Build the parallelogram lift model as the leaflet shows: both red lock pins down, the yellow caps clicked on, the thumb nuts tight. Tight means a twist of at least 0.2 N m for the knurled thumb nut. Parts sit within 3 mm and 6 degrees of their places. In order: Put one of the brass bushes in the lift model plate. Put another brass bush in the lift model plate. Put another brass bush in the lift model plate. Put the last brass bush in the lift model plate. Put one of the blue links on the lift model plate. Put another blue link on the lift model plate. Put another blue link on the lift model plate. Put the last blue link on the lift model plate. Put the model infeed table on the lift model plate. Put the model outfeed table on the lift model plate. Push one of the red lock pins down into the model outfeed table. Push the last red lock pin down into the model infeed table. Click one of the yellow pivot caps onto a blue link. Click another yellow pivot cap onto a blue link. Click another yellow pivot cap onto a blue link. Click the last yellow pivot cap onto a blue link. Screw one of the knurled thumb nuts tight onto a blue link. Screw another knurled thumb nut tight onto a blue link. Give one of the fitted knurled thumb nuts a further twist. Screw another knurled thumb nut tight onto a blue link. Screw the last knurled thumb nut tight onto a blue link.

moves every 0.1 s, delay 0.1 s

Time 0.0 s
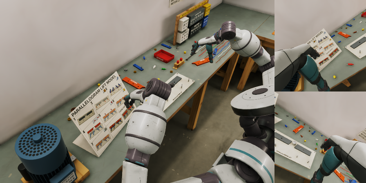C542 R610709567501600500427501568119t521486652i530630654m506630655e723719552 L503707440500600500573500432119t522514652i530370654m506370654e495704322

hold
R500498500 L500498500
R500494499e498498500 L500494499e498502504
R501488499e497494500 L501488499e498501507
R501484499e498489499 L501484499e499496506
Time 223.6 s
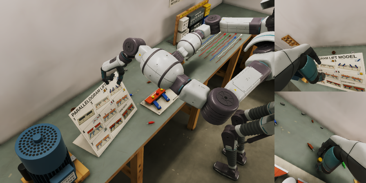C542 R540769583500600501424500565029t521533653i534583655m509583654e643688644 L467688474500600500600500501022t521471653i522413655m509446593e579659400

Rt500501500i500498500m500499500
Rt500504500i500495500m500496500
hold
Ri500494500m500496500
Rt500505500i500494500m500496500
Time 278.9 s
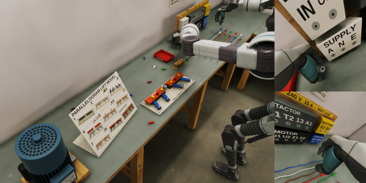C542 R700735763501600501480500598038t521528654i534587654m509587654e796660668 L592767701500600501578500437039t522472653i533411655m509413654e589692572

L507509504t500498500i501505499m500501500
Lt500495500i501508499m500505500
hold
Lt500495500i501505500m500505500
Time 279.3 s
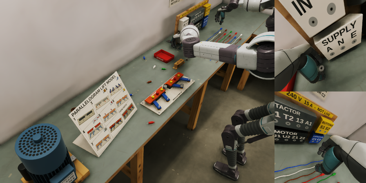C542 R700735763501600501480500598038t521528654i534587654m509587654e796660668 L592769701500600501578500438036t522470653i533415655m509414654e590694572

Lt500496500i501505500m500505500
Lt500495500i501505500m500505500
Lt500495500i501506500m500505500
Lt500494500i501506500m500505500
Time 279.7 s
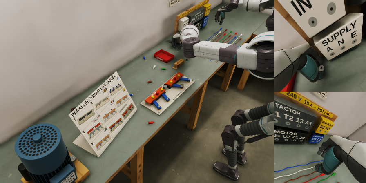C542 R700735763501600501480500598038t521528654i534587654m509587654e796660668 L592769701501600500578499438026t522466654i532418655m509421654e590694572

Lt500499500i502500500m500505500
Lm500505500
L501505501m500505500
Lt503496499i500502499m500500499
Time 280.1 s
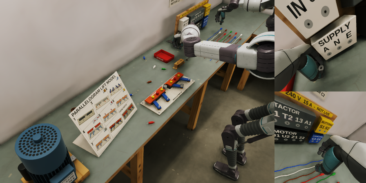C542 R701735763501600500480500598038t521528654i534587654m509587654e796660668 L595769702500600499577500436019t519464653i533423655m509426655e591694573

Lt503492499i500504499m500501499
Lt503487497i499507498m500503497
Lt503486497m500505498
Lt502487497
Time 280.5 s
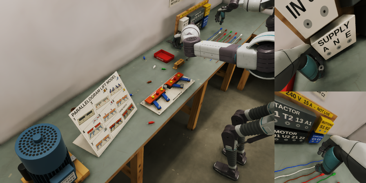C542 R700735763501600500480500598038t521528654i534587654m509587654e796660668 L595769701499600499576500435018t520463653i534423655m509427654e591694573

hold
Lm500503499
hold
L499503500
L499495500
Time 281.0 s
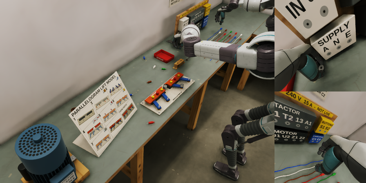C542 R700735763501600500480500598038t521528654i534587654m509587654e796660668 L595769701499600499576500435017t520463653i534423655m509428654e591694573

L498485499
L498470495
L497461489e481481490
L494464478e473481481
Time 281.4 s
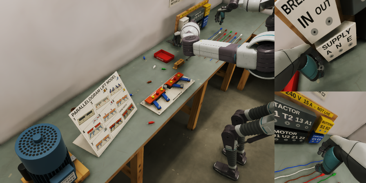C542 R700735764501600500480500598038t521528654i534587654m509587654e796661668 L594761700499600498576500435016t520462653i534423655m509428654e589692572

L494473468
L495485461
L501494461
L515500476
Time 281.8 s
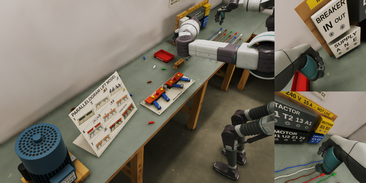C542 R700735763501600500480500598038t521528654i534587654m509587654e796661668 L592751687499600499576500436016t520462653i534423655m509427654e577686563

L530501495e505501505
L539502510e516499519
L536502516e520500523
L526501514t501492498i499506498m500502499e517501518
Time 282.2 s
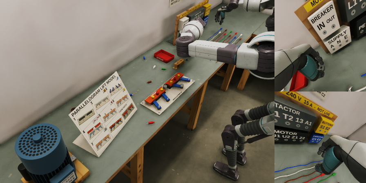C542 R700735763501600500480500598038t521528654i534587654m509587654e796660668 L604751686499600499576500435016t520462653i534423655m509427654e577687562

L515500509
L506500503
L502501501i499506499
hold
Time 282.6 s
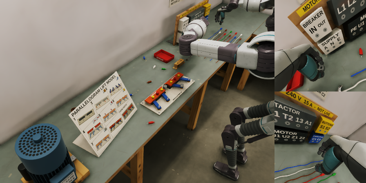C542 R700735763501600500480500598038t521528654i534587654m509587654e796660668 L610752689499600498576499436017t520463653i534423655m509427654e582687567

hold
hold
B500502500
B500506500
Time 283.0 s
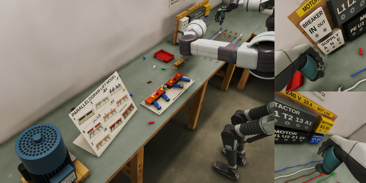C542 R700735763501600500480500598038t521528654i534587654m509587654e796661668 L610752689499600498576499435017t520463653i534423655m509427654e582687568

B500510499
B500515499
B499519499
B499523499
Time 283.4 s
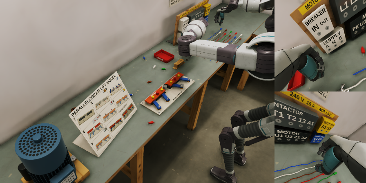C542 R698735760501600500480500598038t521528654i534587654m509587654e794661665 L607752686499600498576499435017t520463653i534423655m509427654e580687565

L500499499 B499526498
B499530498
B499533498
B499535498
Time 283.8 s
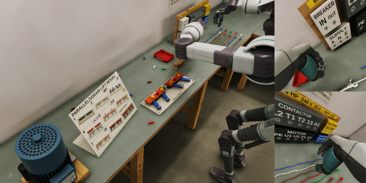C542 R692735751501600500480500598038t521528654i534587654m509587654e788661656 L601752677499600498576500435017t520463653i534423655m509427654e574687557

B499536498
B499538498
B499539497
B499540497
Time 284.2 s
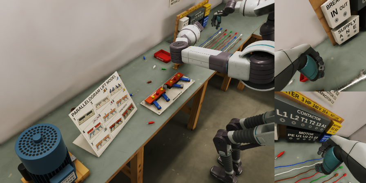C542 R684735739501600500481500598038t521528654i534587654m509587654e780661643 L593752665499600498576500434017t520463653i534423655m509427654e565687546

B499540497
B499539498
B499538498
B499537498
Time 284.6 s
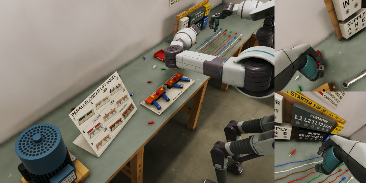C542 R676735725501600500482500598038t521528654i534587654m509587654e771661630 L584751653499600498575500434017t520463653i534423655m509427654e555687534

B499535497
B500532498
B500529498
B499526498
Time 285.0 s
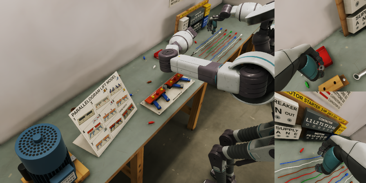C542 R668735714501600500482500598038t521528654i534587654m509587654e763661618 L576751643499600498575500433017t520463653i534423655m509427654e546687523

B499523498
B499519499
B500515499
B500510500
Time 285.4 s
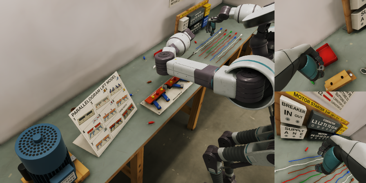C542 R664735707501600500483500598038t521528654i534587654m509587654e757661610 L571751636499600498574500433017t520463653i534423655m509427654e540687516

B500506500
hold
hold
hold
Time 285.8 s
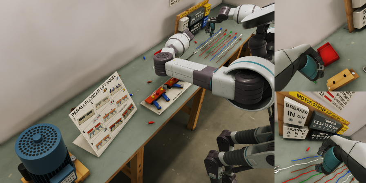C542 R662735706501600500483500599038t521528654i534587654m509587654e755661607 L570752634499600498574499433017t520463653i534423655m509427654e538687514

hold
hold
L503498493500505500500
L507497485500510500500
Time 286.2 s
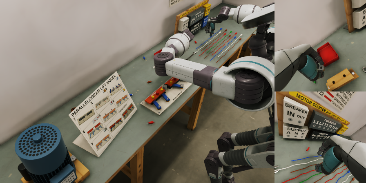C542 R663735706501600500483500599038t521528654i534587654m509587654e756661607 L570751634499600498574499433017t520462653i534423655m509427654e539687514

L511497475500517500500
L515498466500523499500e471497469
L519498458500528499500t501490497i499507497e467496462
L521499452500532499500t501488497i499508497e467495459
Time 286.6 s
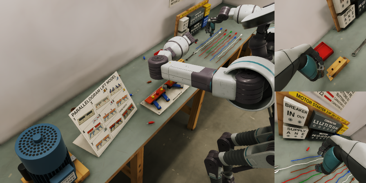C542 R663735706501600500483500598038t521528654i534587654m509587654e756660607 L575750623498600499553500415017t520462653i534423655m509427654e530687505

L523500450499534499500e469495457
L523500450499534498500i498508498m499503499e472493459
L523500450499534498500e475491461
L523501449499534499500e478490464
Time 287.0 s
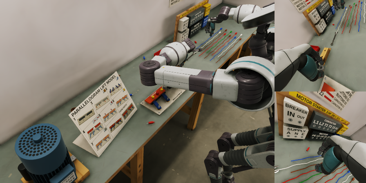C542 R663735706501600500483500598038t521528654i534587655m509587654e756660607 L585750603498600500508500400016t519462653i534423655m509427654e517685489

L522501452499533499500e482487469
L521503455499531499500e486488474
L517504463499522498500e490492480
L514507470499513498500
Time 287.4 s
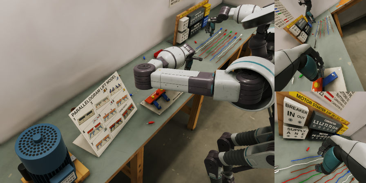C542 R663735706501600500483500598038t521528654i534587654m509587654e756660607 L594751584497600501464500407016t519462653i534423655m508427654e510680476

L509508482498506499500
L504508491t503491498i499508498
L501507498t503492498i499507498m500502499
L500505499
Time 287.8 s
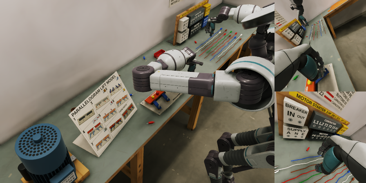C542 R663735706501600500483500599038t521528654i534587654m509587654e756661607 L597754577498600499457499410016t519462653i534423655m508427654e508681472

L500502500
Lt501492498
hold
hold
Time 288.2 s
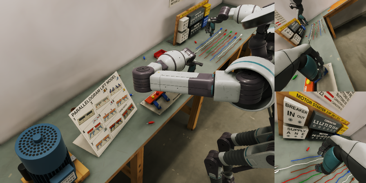C542 R663735706501600500483500599038t521528654i534587654m509587654e756661607 L597755577498600499457498410017t519462653i534423655m509427654e508682471

L498503500
L497506500
L498507500501500499500
L500505500
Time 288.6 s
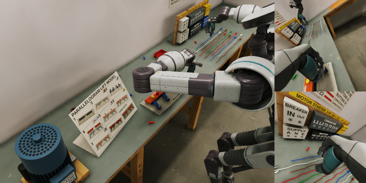C542 R663735706501600500483500599038t521528654i534587654m509587654e756661607 L596757577499600499457498410017t519462653i534423655m509427654e508682471

L500505499
L500506500
L500507500
L500507500500501500500
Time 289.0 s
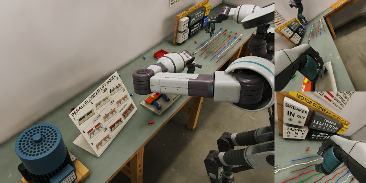C542 R663735706501600500483500599038t521528654i534587654m509587654e756661607 L596759577499600500457499410017t519462653i534423655m509427654e508684470

L500504500500508501500
L500501501500515501500e499482508
L500501501500519500500t502490498
L500500501500520500500t502489498i498508498
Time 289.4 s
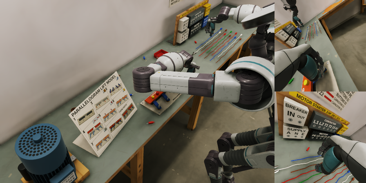C542 R663735706501600500483500599038t521528654i534587654m509587654e756661607 L596760577498600500445499417017t519463653i534424655m509427654e508682472

L500501501500521500500t502487497m500502499
L500501501499519500500t501491498i499506498m500502500
L500501501499512499500t500497499i500502499m500501500
Lt500501500i501500500m500499500
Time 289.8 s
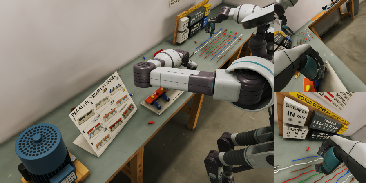C542 R663735706501600500483500599038t521528654i534587654m509587654e755661607 L596760577498600500424499435017t520463653i534423655m509428654e509677475

L500501500500501500500i500499500
Lt500501500i500499500m500498500
L500500500i500499500m500498500
Lt500503500i500497500m500496500
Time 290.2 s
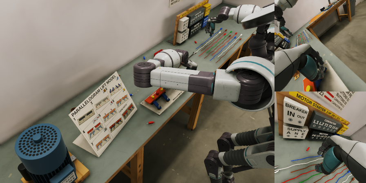C542 R663735706501600500483500599038t521528654i534587654m509587654e755661607 L596760577499600500423499436020t520465653i534422655m509426654e509677475

Lt500506500i500493500m500492501
Lt501504500i500495500m500492501
Lt502501500
Lm500497500
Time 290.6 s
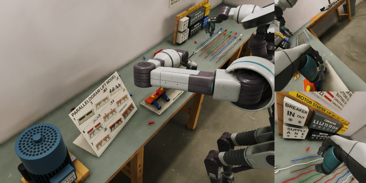C542 R663735706501600500483500599038t521528654i534587654m509587654e756661607 L596760577499600500423499436032t520469653i534416655m509418655e509677475

hold
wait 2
L506501503
L511501507500500499500
L508501511e505500511
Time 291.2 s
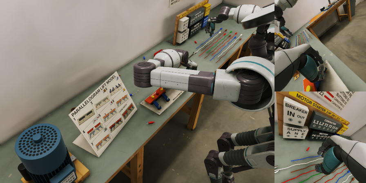C542 R663735706501600500483500599038t521528654i534587654m509587654e755661607 L597760577499600500423499436032t521468653i534416655m509416655e509677476

L502500512t501495500
L501500514t501491499
L505501513t501488498
L509500510t502486498
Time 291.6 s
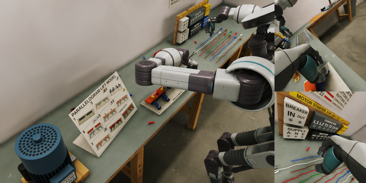C542 R662735706501600500483500598038t521528654i534587654m509587654e755660607 L598761581499600500423499436040t520476654i534416655m509416655e511677480

L512500506t503486498
L514499501t505488498
L513499496t506493499
L511500491
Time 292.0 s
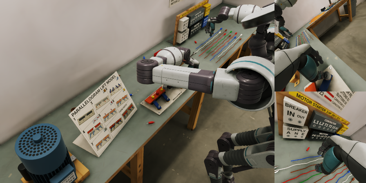C542 R663735706501600500483500599038t521528654i534587654m509587654e756660607 L602761585500600500423500437026t519463652i534416655m509416655e513678484

L507500489t504502501e498497497
L503500488t503505501e496496494
L499500488t501507502
L495502489t500508502
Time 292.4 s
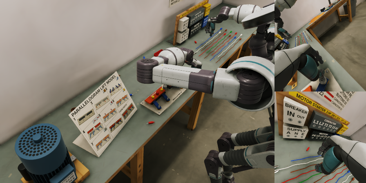C542 R663735706501600500483500599038t521528654i534587654m509587654e756660607 L606760581499600500423500436022t524459652i534416655m509416655e513677483

L491501492t499510502
L487501496t497513502
L485502501t494513502
L485502506t491514502
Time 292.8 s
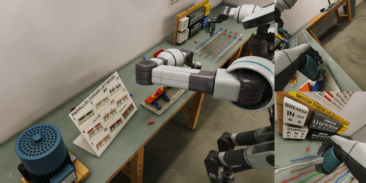C542 R663735706501600500483500599038t521528654i534587654m509587654e756661607 L604760577500600500423500436024t529460652i534416655m509416655e511677479

L486501511t488513502
L489501515t486507500
L496501516t487498499
L503501514t492494498e505499511
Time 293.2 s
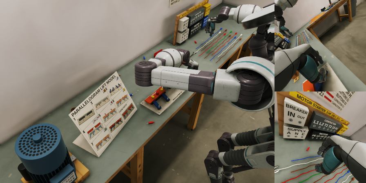C542 R662735706501600500483500598038t521528654i534587654m509587654e755660607 L599760580500600500423500436042t522479655i534416655m509416655e511678479

L507500510t497493499e505498511
L509499505t502493500e504499509
L511500501t505494500e504499508
L511500497t506494500e502500504
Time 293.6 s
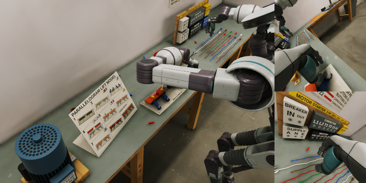C542 R663735706501600500483500599038t521528654i534587654m509587654e756661607 L601761584500600500423500436035t514472653i534416655m509416655e513678483

L512500493t508494500e501500501
L511501488t510496500e499501497
L507501486t512500501e497500494
L501501485t512505501e495499491
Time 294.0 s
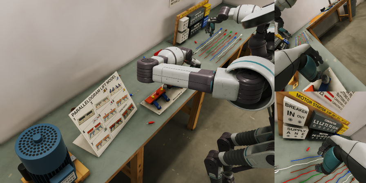C542 R663735706501600500483500599038t521528654i534587654m509587654e755660607 L605761583499600500423500437025t515461652i534416655m509416655e513677484

L495501487t507507502
L490501491t503509502
L488501495t500510502
L486501500t496510502
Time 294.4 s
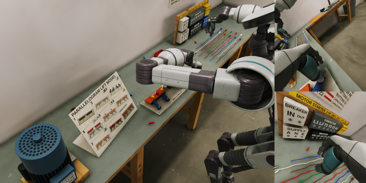C542 R663735706501600500483500599038t521528654i534587654m509587654e756660607 L605760578500600500423500436025t529462652i534416655m509416655e511677481

L486501504t493510501
L487501509t491509501
L489502513t489506500
L495502515t488499500
